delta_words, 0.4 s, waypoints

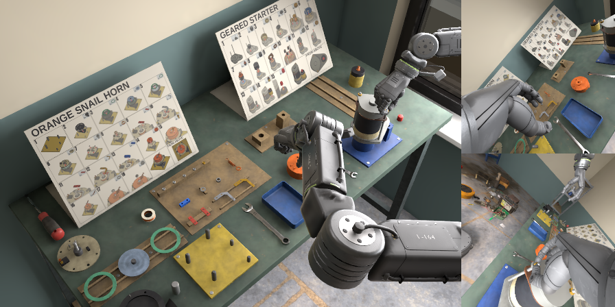R 425 983 1038, -4 100 -3, -79 -5 -61, 0, tips 14 29 90, 16 47 92, 6 36 55, -8 34 50, -18 33 45. L 139 891 794, 0 100 0, 44 0 -90, 37, tips 13 -14 105, 20 -64 105, 6 -64 106, -8 -34 55, -18 -32 50. Base. Camera 1164, -1 74 67, 100 1 0

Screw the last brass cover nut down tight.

R down 1 tipaway 1 cw 30 close 1t505525482i506477479m500500498r500501498l500501498 L down 1 away 1 open 1t501500500i501500500m500500500r500500500l500500499 B500500500
